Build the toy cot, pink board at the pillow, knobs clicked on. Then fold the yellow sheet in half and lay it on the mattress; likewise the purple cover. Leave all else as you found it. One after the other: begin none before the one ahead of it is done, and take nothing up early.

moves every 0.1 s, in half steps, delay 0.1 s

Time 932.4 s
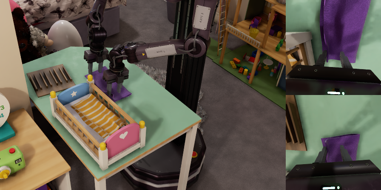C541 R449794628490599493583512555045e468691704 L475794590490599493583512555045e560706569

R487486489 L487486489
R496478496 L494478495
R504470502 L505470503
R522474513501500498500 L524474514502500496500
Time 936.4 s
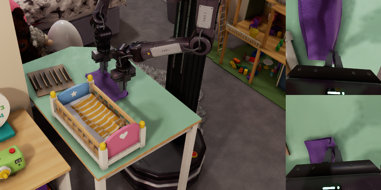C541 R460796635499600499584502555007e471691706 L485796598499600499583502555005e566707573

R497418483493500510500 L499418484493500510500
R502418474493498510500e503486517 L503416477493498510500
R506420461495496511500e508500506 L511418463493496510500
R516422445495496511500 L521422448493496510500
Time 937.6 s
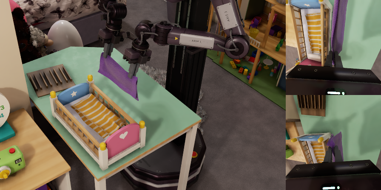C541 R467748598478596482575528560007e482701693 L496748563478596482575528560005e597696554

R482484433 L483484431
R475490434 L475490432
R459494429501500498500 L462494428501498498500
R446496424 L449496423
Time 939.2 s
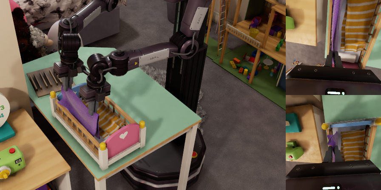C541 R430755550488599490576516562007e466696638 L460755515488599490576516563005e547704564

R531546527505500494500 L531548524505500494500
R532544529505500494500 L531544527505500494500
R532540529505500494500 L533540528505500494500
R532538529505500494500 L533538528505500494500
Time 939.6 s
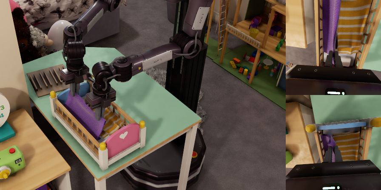C541 R437768555493600494577509563007e468698640 L466768521493600494577509563005e551705566

R531536527505500494500 L533536528504500493500
R531536527505500494500 L533534528504500493500
R529530523505500494500 L529530523505500494500
R523524520503500495500 L523524520504500496500
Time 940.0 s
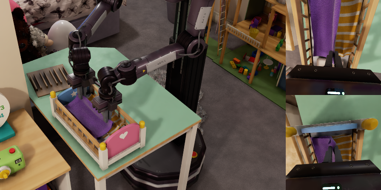C541 R444776561498600498577503563007e471700643 L473776526498600498577503564005e554706568

R514514512502500496500 L514512512502500496500
hold
hold
hold
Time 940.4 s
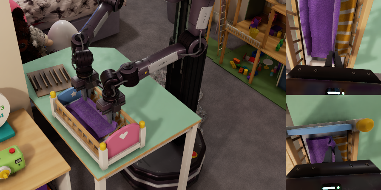C541 R447780564500600500577500563007e472700643 L477780529500600500577500564005e556706569

R501498503 L501500503
hold
R501498503500500500512 L501498503500500500514
hold
hold
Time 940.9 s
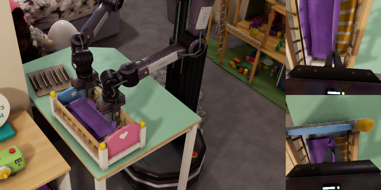C541 R447780564500600500577500563007e472700643 L477780529500600500577500564005e556706569

hold
hold
hold
R503498504499500502512 L503498504500500500512
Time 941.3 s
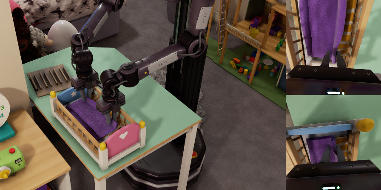C541 R447780564500600500577499563019e472700643 L476780529500600500577500564019e555706569

R508496506 L506496505
R511494510500500500509 L512494508500500500509
R512490512 L513490511
R512484512 L513484511
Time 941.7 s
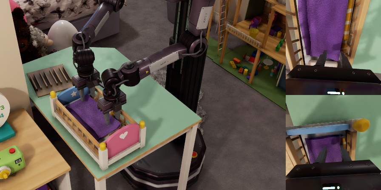C541 R449779565500600500577500563040e473701645 L478779530501600500577500564040e557706570

R510478507 L509478509
R508470506 L508470506
R505458503 L504458504
R506452505 L504452504
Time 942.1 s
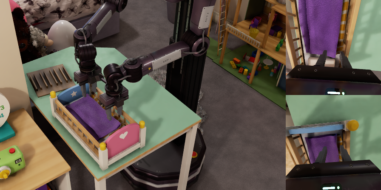C541 R450774566500600500577500563040e476703647 L480773531500600500577500564040e559707572

R509450509 L509450509
R522446520499500502500 L520444519498500504500
R538436532495500506500 L538436532494500508500
R553440546489500513500 L556440545489500513500
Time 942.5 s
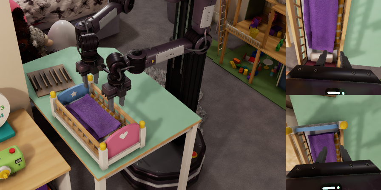C541 R454762569499600499577502563040e484704648 L483762534498600499577502564040e562707576

R564456556487500518500 L567456553486500515500
R562472551488500516500 L562472551486500515500
R547484536489500513500 L543484539489500513500
R525494521494500508500 L522492522494500508500
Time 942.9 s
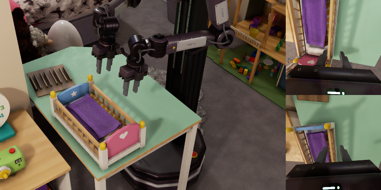C541 R467753580487599489576517562040e491707666 L496752545487599489576517563040e585704581

R509500509 L507498508
R502500501
hold
hold
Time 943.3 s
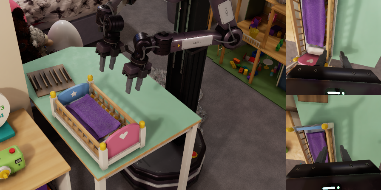C541 R468752581485598487576520562040e488706672 L497752546485598487575520562040e592701579

hold
L503498504
R503498504 L503498504
hold
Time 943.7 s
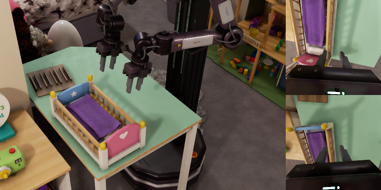C541 R469752581485598487576520562040e488706672 L498752547485598487576520562040e593701579

L501500503
R501500503
hold
hold
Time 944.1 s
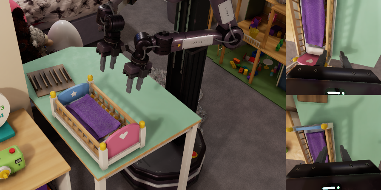C541 R469752581485598488576520562040e488706672 L498752547485598487576520562040e593701579

hold
hold
hold
hold
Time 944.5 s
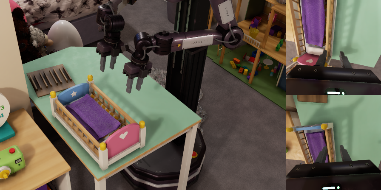C541 R469752581485598487576520562040e488706672 L498752547485598487576520562040e593701579

done
